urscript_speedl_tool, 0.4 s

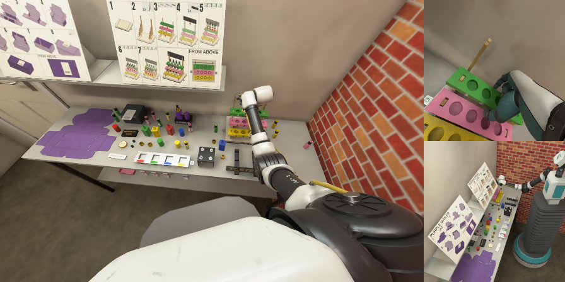R 214 579 608, 0 100 0, 11 0 99, 37, tips 15 11 124, 15 82 125, 6 43 69, -10 42 60, -21 39 55. Base. Head -14 55. Camera 711, 0 82 57, 100 0 0

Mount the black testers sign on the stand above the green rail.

speedl(in_tool([-0.001, -0.003, -0.049, 0.00, 0.00, 0.00]), a=5)
rq_move(158)
set_thumb([0.000, 0.000, 0.000])
set_index([0.000, 0.000, 0.000])
set_middle([0.000, 0.003, 0.007])
set_ring([0.000, -0.003, 0.005])
set_little([-0.001, -0.001, 0.003])
set_base([0.000, 0.000, 0.000])
set_head([0.00, 0.00])
